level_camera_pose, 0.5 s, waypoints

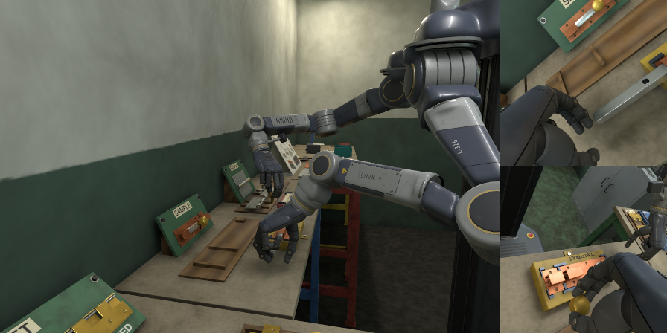R 71 268 1043, 0 100 0, 42 0 -91, 17, tips 15 30 124, 24 61 126, 6 63 125, -10 43 56, -22 42 51. L 60 331 717, 1 100 1, 96 -1 -28, 25, tips 15 -26 125, 23 -67 125, 7 -66 125, -10 -41 66, -21 -39 60. Base. Camera 1192, 0 17 99, 100 1 0
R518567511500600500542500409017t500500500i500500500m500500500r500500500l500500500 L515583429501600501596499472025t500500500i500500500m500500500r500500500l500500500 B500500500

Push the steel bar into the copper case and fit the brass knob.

R517567511500600500542500409003t502520494i498486495m500492496r500499500l501500500 L519583442501600501596499473025t500501500m501500500
